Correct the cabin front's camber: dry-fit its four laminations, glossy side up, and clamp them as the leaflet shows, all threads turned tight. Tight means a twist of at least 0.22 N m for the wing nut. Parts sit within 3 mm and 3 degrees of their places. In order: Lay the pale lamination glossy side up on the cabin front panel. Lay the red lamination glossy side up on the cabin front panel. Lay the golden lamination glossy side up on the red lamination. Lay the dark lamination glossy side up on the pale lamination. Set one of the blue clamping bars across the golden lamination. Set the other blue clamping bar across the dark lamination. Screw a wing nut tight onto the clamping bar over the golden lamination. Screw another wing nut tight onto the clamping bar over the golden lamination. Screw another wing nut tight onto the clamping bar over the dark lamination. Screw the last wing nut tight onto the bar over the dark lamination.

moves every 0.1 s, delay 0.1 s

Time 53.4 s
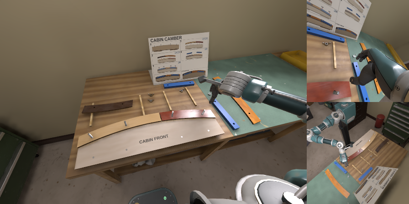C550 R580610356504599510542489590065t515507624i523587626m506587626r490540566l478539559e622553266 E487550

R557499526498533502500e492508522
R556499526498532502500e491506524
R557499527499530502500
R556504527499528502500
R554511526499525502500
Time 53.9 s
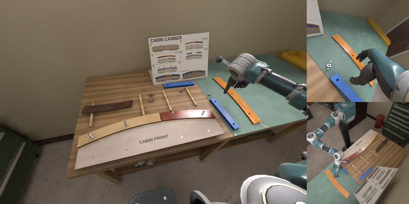C550 R610610370504600503584496554065t515507624i523587626m506587626r490540566l478539559e617557277 E487550

R547521522499520501500
R537529517500515500500
R523534510
R512533505501503499500
R504527501
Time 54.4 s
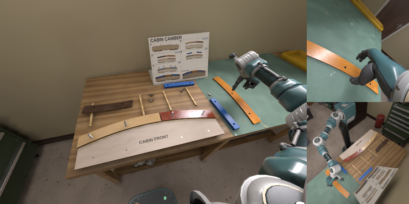C550 R631621380501600500597499525065t515507624i523587626m506587626r490540566l478539559e609563289 E487550

R501519500
R499510500
R499503499
hold
hold
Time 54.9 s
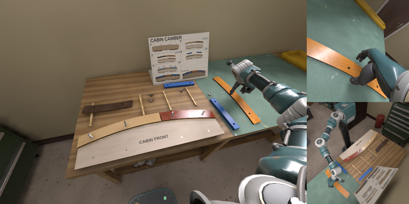C550 R633630381502600500597498524065t515507624i523587626m506587626r490540566l478539559e607567291 E487550

hold
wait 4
R500504499t500502500m500499499
R500509500500500499500t500510500i500496500m500495499r500500499l501500499
R500513500t500503500i500499500m500499500r500500501l501500500
R499512499t500510500i500495500m500494500r500500499l500500499
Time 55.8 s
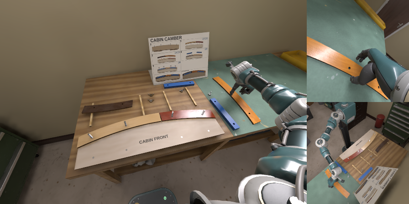C550 R633633382502600500597498525057t515512624i523585626m506584625r490540565l479539559e607567291 E487550

R499509498t500496500i501500500m500501500r500500501l500500501
R499506498
R500503499i500502500
Rt500496500
Rt499496500
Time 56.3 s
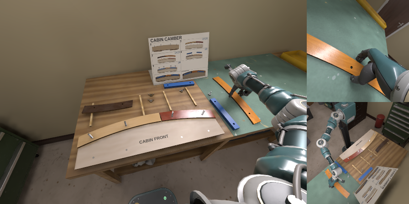C550 R634636382502600501597498524058t516511624i524584626m506584625r490540566l479539560e606569292 E487550

Rt499496500
Rt499502500i500498500m500497500
Rt500505500i500496500m500495500
R500502499500500500500i500496500
Ri500495500m500495500
Rt500505500i500495500m500495500
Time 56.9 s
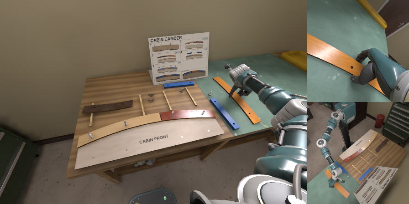C550 R634636382502600501597498525054t515512624i524581626m506580625r490540566l479539560e606569293 E487550

Rt500505500i500495500m500495500
Ri500495500m500499500
R499501498t501500500i500494500m500501500
R499500498t500502500i500499500m500499500
Rt501510499i499495499m500495499r500500499l500500499
Rt501520497i499492498m500491498r500500497l500500497
